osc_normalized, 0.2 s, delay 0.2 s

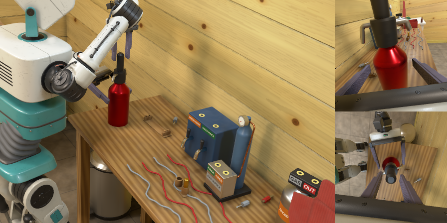R 466 -25 320, 0 0 -100, 98 -22 0, 52. L 465 -19 133, 9 -94 -34, -100 -9 0, 128. Base. Camera -798 -1426 1131, 65 58 -49, 69 -72 9

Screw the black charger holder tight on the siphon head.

[-0.075, -0.178, 0.162, 0.000, 0.000, 0.000, 0.18, -0.015, 0.201, 0.091, 0.000, 0.000, 0.000, -1.00, 0.000, 0.000, 0.000]
